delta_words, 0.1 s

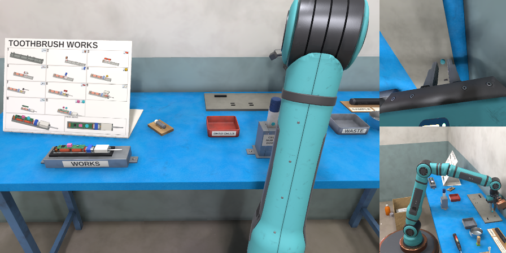R 401 423 966, 0 100 0, 1 0 100, 23. Camera 460, 0 53 85, 100 0 0

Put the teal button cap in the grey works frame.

R down 13
